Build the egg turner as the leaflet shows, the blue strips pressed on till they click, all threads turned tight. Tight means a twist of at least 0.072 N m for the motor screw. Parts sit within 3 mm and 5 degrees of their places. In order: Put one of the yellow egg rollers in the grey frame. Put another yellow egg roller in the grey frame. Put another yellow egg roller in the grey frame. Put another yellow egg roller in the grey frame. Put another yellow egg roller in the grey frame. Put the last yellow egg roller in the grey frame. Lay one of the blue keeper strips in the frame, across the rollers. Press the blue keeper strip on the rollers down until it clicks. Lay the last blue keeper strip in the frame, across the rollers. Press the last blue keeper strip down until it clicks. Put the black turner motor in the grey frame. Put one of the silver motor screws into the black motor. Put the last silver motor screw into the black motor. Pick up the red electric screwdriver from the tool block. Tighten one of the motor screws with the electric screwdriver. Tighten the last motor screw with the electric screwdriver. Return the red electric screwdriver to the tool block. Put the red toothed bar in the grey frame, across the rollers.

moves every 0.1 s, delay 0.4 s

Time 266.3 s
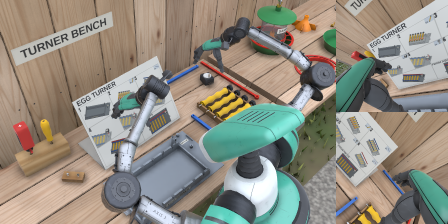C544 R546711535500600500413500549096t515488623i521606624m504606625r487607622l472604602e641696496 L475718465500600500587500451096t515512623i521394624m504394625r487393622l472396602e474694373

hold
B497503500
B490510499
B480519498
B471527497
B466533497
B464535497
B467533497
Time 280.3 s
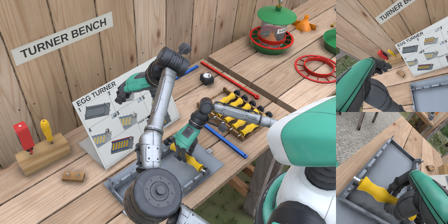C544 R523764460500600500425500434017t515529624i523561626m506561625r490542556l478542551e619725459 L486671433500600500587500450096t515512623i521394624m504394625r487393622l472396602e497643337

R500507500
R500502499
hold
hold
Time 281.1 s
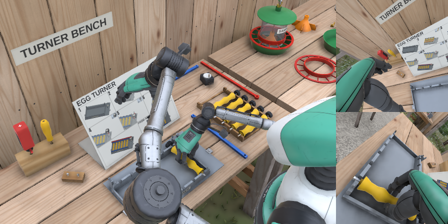C544 R525770460499600502424500435017t515529624i523561626m506561625r490542556l478542551e622726457 L486671433500600500587500450096t515512623i521394624m504394625r487393622l472396602e497643337

Rt500499500i500501500m500501500 L471516455503497506500
R500495499t500499500i500501500m500501500 L472516455503497506500
R500480501t500499499i500502499m500502499 L473516457503497507500
R502465505500502500500t500498500i500503500m500503500 L473517459503497507500
R510467518500509500500t500493500i500510500m500509500r500500503l500499503 L473517459502497506500
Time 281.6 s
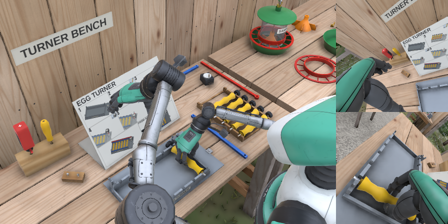C544 R525770461499600501424500435020t515527625i524562626m506562625r490542556l478542551e622726457 L480675424495600502587506452096t515512623i521394624m504394625r487393622l472396602e493645329

R517477532500517500500t500495500r500499504 L473516458502497506500
R523488542499522500500i500506499m500506500r500498508l501498506 L473516457503497507500
R525495547499525500500l500499504 L473516458503497507500
R526498549500526500500l500500503 L473517458503497506500
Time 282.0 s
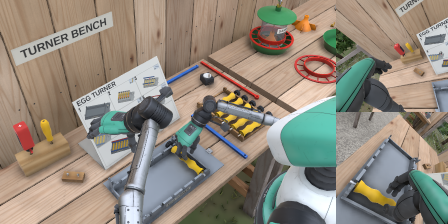C544 R525760462498600502422500437025t515525624i524565626m506565625r490542556l478542551e622724459 L467683405485599507588517456096t515512623i521394624m504394625r487393622l472396602e489650308

R526499549500526500500r500500502l500500502 L473517458503497506500
R526499549500525500500t500501500r500500502 L472517458502497507500
R525499549500525499500 L472517458502497507500
R525499548500525499500l501500501e509499496 L472517458503497507500
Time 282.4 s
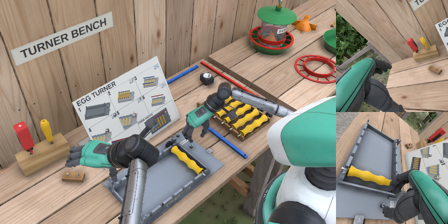C544 R536755483499600501404499472037t515521624i524572625m506572625r490540564l478540557e636718461 L454691385474596511588529462096t515512623i521394624m504394625r487393622l472396602e493660284

R525499548501525500500 L475516461503497506500
R526500548500525500500 L485510475
R526500549500525499500l500500501
R525501549500526499500 L499499500500500501500
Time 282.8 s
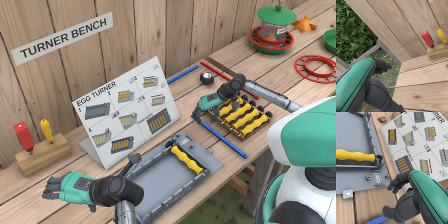C544 R546755502499600500400499505036t515521624i524572625m506572625r490540566l478539558e641716460 L443697369465593513586538466096t515512623i521394624m504394625r487393622l472396602e498666271

R525501549500526499500
R525501548501525499500
R523503545501524500500
R518514535501519500500
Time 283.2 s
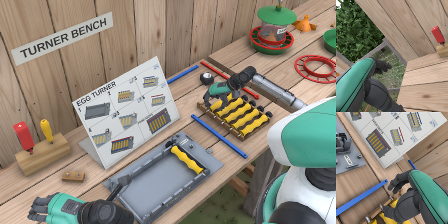C544 R557754523499600500409499541036t515522624i524572625m506572625r490540566l479539559e643716460 L437701360461591514585542468096t515512623i521394624m504394625r487393622l472396602e504670263

R512525523500512499500
R505520511500506499500
hold
hold
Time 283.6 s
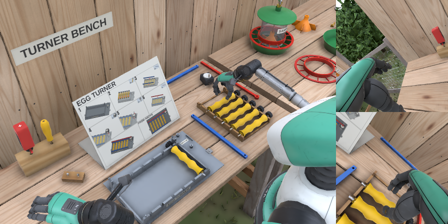C544 R567755543499600500430499571036t515522624i524572625m506572625r490540566l479539560e640714462 L437701360460591514585542468096t515512623i521394624m504394625r487393622l472396602e505670263

R500500499
hold
hold
R498509500
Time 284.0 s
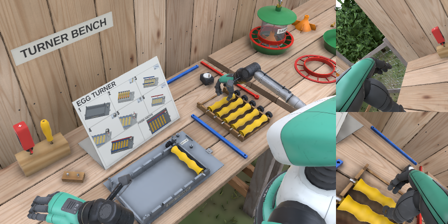C544 R570762548500600500436500577036t515522624i524572625m506572625r490540566l479539560e637716463 L437701360460591514585542468096t515512623i521394624m504394625r487393622l472396602e504670263

R496518501
R495522501
R495519501
R497512500
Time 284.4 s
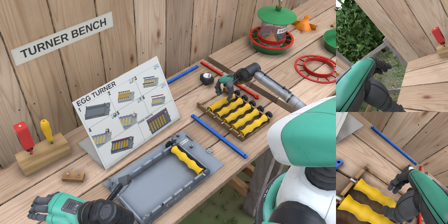C544 R570762548500600500436500577036t515522624i524572625m506572625r490540566l479539560e637716463 L437701360460591514585542468096t515512623i521394624m504394625r487393622l472396602e504670263

hold
hold
hold
R500500500
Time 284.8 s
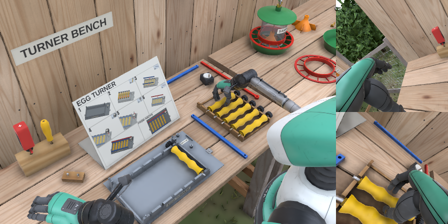C544 R567771548500600500436500577036t515522624i524572625m506572625r490540566l479539560e633718462 L437701360460591514585542468096t515512623i521394624m504394625r487393622l472396602e504670263

Rt500502500i500498500m500497500
Rt500505500i500496500m500495500
Ri500496500
Rt500504500i500496500m500495500
Rt500504500i500496500m500495500
Rt500504500i500496500m500495500
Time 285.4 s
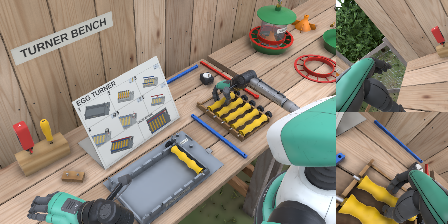C544 R567771548500600500436500577033t515523624i524571625m506571625r490540566l479539560e633718462 L437701360460591514585542468096t515512623i521394624m504394625r487393622l472396602e504670263

Rt500499500i500495500m500495500
Ri500495500m500498500
Ri500495500m500500499
Ri500495500m500501500
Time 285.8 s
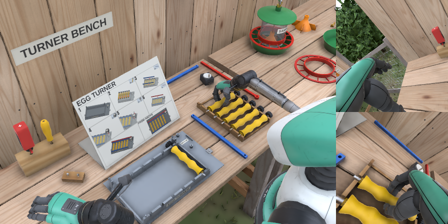C544 R568771548500600500436500577023t515527624i524566625m506564625r490540566l479539560e633718462 L437701360460591514585542468096t515512623i521394624m504394625r487393622l472396602e504670263

Rt501511498i499497499m500495499r500500499l500500499
Rt502521495i499493497m500490497r500500497l500500497
R500497500t503528491i498489495m499488495
R500481500t503526491i498488495r500500497l501500497
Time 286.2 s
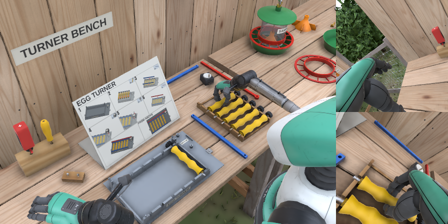C544 R567771548500600500436500577022t515525625i524561626m506562625r490540566l479539560e633718462 L437701360460591514585542468096t515512623i521394624m504394625r487393622l472396602e504670263

R499464498500499500500t501519494i498490497m499490496r500500497l501501498
R493460486500493500500r500500497l501501498
R485467473500487500500t502522493i499488496m500488495r500500497l500500498
R479478462500482500500t502525491i499487495m500487494r500500497l500500498
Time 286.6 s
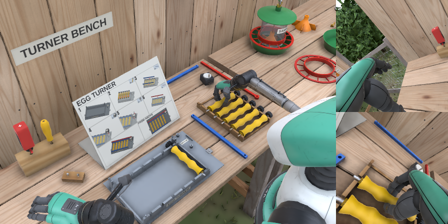C544 R568768548500600500436500577018t515529624i523561625m506561625r490540563l479539557e634717462 L437701360460591514585542468096t515512623i521394624m504394625r487393622l472396602e504670263

R475486455500478500500t502526491i498486495l500500498 L500500500
R473490452499476500500r500501498l500501498
R472491451499476500500i498487496l500501498
R472492451499476500500
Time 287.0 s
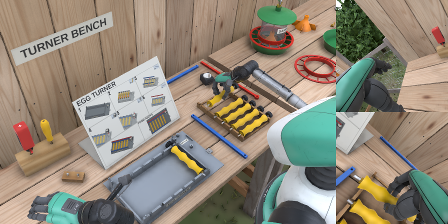C544 R563755540500600501426500568018t515528624i524561625m506561625r490540560l479540554e638715463 L437701360460591514585542468096t515512623i521394624m504394625r487393622l472396602e504670263

R473493451499476501500r499501499l500501499
R472495451499476501500
R472498451499476500500
R472500451499476500500t503526490r500501499
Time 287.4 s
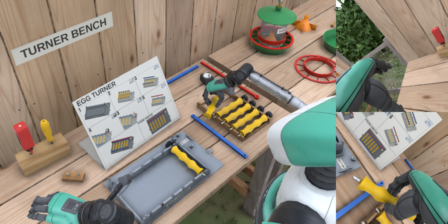C544 R550751517501600501406500534017t514528624i524560625m506561625r490541558l478541552e640715461 L437701360460591514585542468096t515512623i521394624m504394625r487393622l472396602e504670263

R472501450499476501500
R472503450499476501500
R472505451500476501500
R472507452500476500500
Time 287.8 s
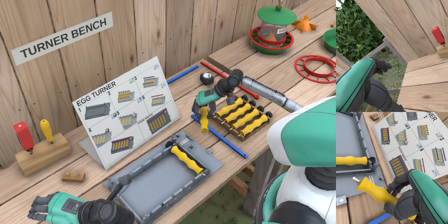C544 R540750498501600500400501504017t514528624i524560625m506561625r490541557l478542551e638716462 L437701360460591514585542468096t515512623i521394624m504394625r487393622l472396602e504670263

R473508452499476500500
R473509452499477500500
R475511454500478501500
R481520465500483501500
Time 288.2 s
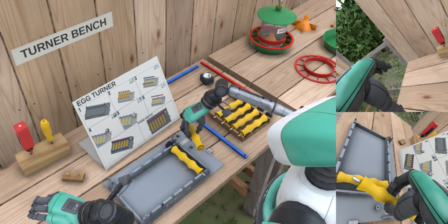C544 R528752477500600501405500468017t514528624i524560626m506561625r490542556l478542551e630719463 L437701360460591514585542468096t515512623i521394624m504394625r487393622l472396602e504670263

R488527477499489500500t504526491r500501499
R494520489
R499507497500499501500
hold
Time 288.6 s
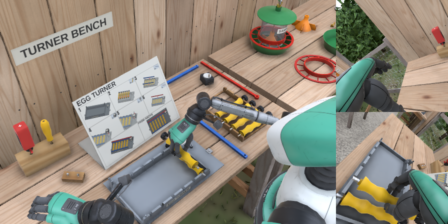C544 R517757457500600501421500438017t514528624i524560626m506561625r490542556l478542551e616723461 L437701360460591514585542468096t515512623i521394624m504394625r487393622l472396602e504670263

Rt503519495i498491497m499490496
hold
hold
R499506499501502500500m500491496
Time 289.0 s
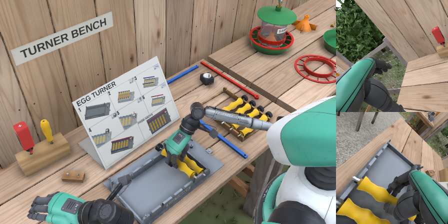C544 R515764453500600500426500433017t515528624i524560626m506561625r490543556l478542551e612726458 L437701360460591514585542468096t515512623i521394624m504394625r487393622l472396602e504670263

R498513498501503501500
R499515498
R500513500
R501508500501500500500t502521493
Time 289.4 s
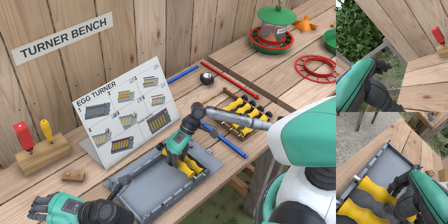C544 R515764453500600500425500433018t515527625i524560626m506560625r490543556l478542551e612726458 L437701360460591514585542468096t515512623i521394624m504394625r487393622l472396602e504670263

R500502500t503524492i498489496m499489495
Rt503526491m499488495
Rt503527490i498488495m499487494
Rt502521494i498491497m499490496
